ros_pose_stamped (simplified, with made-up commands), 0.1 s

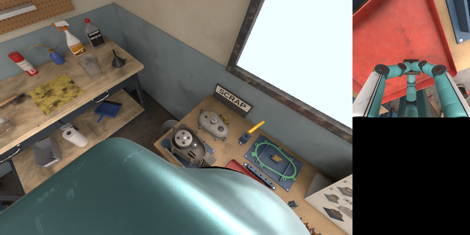R 340 -234 68, 0 0 -100, -86 -51 0, 4, tips 0 -8 150, 7 4 150, -13 8 152. Base. Camera 77 49 864, 36 37 -86, 72 -69 0
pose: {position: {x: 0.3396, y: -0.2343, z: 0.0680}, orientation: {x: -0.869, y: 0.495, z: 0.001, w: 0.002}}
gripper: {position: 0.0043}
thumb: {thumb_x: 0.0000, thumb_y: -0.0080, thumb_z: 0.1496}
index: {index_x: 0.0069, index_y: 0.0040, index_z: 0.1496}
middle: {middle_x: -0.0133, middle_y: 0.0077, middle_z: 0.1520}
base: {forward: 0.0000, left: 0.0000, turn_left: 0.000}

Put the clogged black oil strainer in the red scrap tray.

pose: {position: {x: 0.3395, y: -0.2343, z: 0.0532}, orientation: {x: -0.869, y: 0.495, z: -0.001, w: 0.002}}
gripper: {position: 0.0000}
thumb: {thumb_x: 0.0000, thumb_y: -0.0010, thumb_z: 0.1459}
index: {index_x: -0.0038, index_y: -0.0023, index_z: 0.1424}
middle: {middle_x: 0.0037, middle_y: -0.0023, middle_z: 0.1420}
